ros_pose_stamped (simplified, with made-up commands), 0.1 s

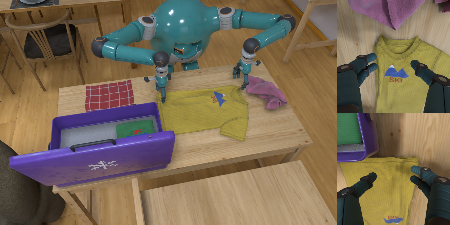R 459 -220 101, -1 -1 -100, -100 1 1, 70, tips 0 -44 146, 12 43 147, -12 43 147. L 461 204 106, 0 -1 -100, 100 0 0, 70, tips 0 44 145, 12 -43 147, -12 -43 147. Base. Camera 1339 -383 1097, -60 14 -79, 21 98 1
right_pose: {position: {x: 0.4591, y: -0.2198, z: 0.1011}, orientation: {x: 0.705, y: -0.709, z: -0.001, w: 0.007}}
right_gripper: {position: 0.0703}
right_thumb: {thumb_x: 0.0000, thumb_y: -0.0444, thumb_z: 0.1456}
right_index: {index_x: 0.0115, index_y: 0.0431, index_z: 0.1468}
right_middle: {middle_x: -0.0115, middle_y: 0.0428, middle_z: 0.1467}
left_pose: {position: {x: 0.4607, y: 0.2037, z: 0.1055}, orientation: {x: 0.708, y: 0.706, z: -0.002, w: 0.004}}
left_gripper: {position: 0.0701}
left_thumb: {thumb_x: 0.0000, thumb_y: 0.0442, thumb_z: 0.1454}
left_index: {index_x: 0.0115, index_y: -0.0433, index_z: 0.1469}
left_middle: {middle_x: -0.0115, middle_y: -0.0427, middle_z: 0.1467}
base: {forward: 0.0000, left: 0.0000, turn_left: 0.000}

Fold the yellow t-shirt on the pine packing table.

right_pose: {position: {x: 0.4948, y: -0.2197, z: 0.0993}, orientation: {x: 0.705, y: -0.709, z: 0.001, w: 0.006}}
right_gripper: {position: 0.0707}
right_thumb: {thumb_x: 0.0000, thumb_y: -0.0445, thumb_z: 0.1456}
right_index: {index_x: 0.0115, index_y: 0.0436, index_z: 0.1466}
right_middle: {middle_x: -0.0115, middle_y: 0.0428, middle_z: 0.1464}
left_pose: {position: {x: 0.4972, y: 0.2035, z: 0.1048}, orientation: {x: 0.708, y: 0.707, z: 0.000, w: 0.005}}
left_gripper: {position: 0.0699}
left_thumb: {thumb_x: 0.0000, thumb_y: 0.0439, thumb_z: 0.1454}
left_index: {index_x: 0.0115, index_y: -0.0438, index_z: 0.1466}
left_middle: {middle_x: -0.0115, middle_y: -0.0432, middle_z: 0.1466}
base: {forward: -0.0001, left: 0.0001, turn_left: 0.000}
